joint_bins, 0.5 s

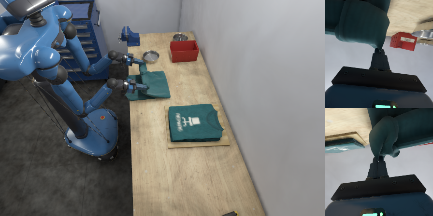R joints -12 -2 136 -9 -65 7, 560 -147 1021, 94 5 -35, -5 100 0, 4. L joints -16 -1 135 -12 -65 9, 563 121 1022, 94 -7 -34, 7 100 0, 2. Torso joints 606. Base. Camera 527 -1027 1991, 11 57 -81, 99 -15 3

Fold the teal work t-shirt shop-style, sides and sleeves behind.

127 121 129 126 133 130 0 128 121 129 129 133 129 10 128 128 128 128
